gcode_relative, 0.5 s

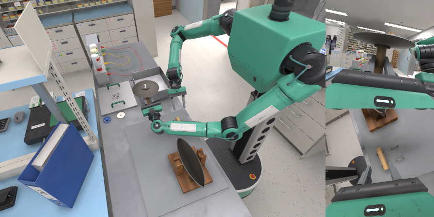R 431 -144 134, 6 56 -83, 97 -22 -8, 52. L 613 -205 255, 0 -92 38, -100 0 1, 25. Base. Camera 751 574 942, -20 -67 -72, -94 34 -6

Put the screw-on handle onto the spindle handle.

T1 G91 G1 X6.3 Y17.1 Z-44.1 A4.5 B-4.3 C9.7 S51.7
T2 G91 G1 X0.0 Y0.0 Z0.0 A0.0 B0.0 C0.0 S0.1
